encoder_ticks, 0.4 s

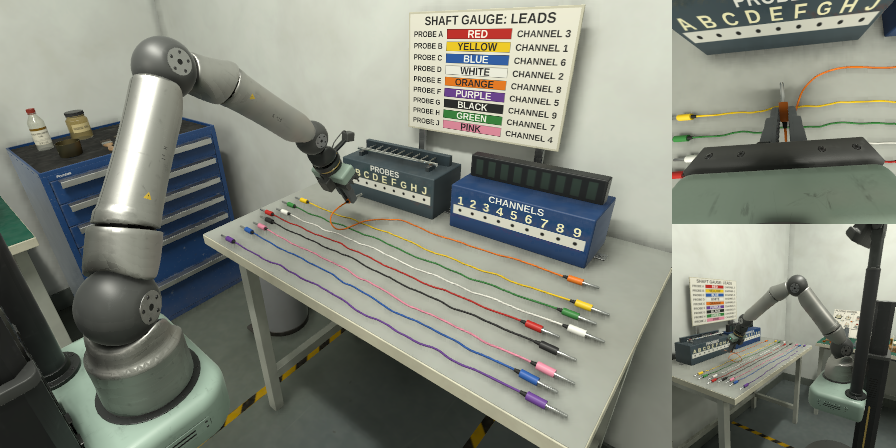R joints -34 35 -27 99 22 21 -4, 668 122 83, 50 0 -86, 0 -100 0, 12. Torso joints 409. Base. Camera -68 -597 557, 60 64 -47, 70 -71 -7
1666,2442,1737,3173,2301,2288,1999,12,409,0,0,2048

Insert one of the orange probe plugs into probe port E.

1678,2457,1742,3145,2302,2301,1997,0,409,0,0,2048
